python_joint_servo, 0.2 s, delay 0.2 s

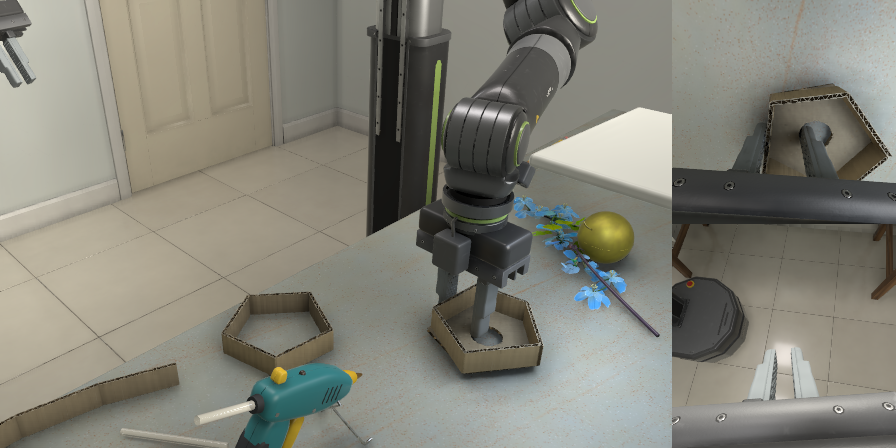R joints 41 21 59 55 -106 84, 599 -235 154, -13 55 -82, 97 23 0, 15. L joints 16 42 60 42 -82 161, 464 556 19, 0 -1 -100, 5 100 -1, 35. Torso joints 783. Camera 966 861 445, -62 -62 -48, -71 71 0
right.servo_j([0.708, 0.375, 1.026, 0.961, -1.853, 1.462])
right.gripper.move(0.015)
left.servo_j([0.273, 0.735, 1.051, 0.726, -1.439, 2.813])
left.gripper.move(0.035)
torso.move(0.783)

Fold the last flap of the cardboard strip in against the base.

left.servo_j([0.275, 0.726, 1.037, 0.718, -1.425, 2.806])
left.gripper.move(0.033)
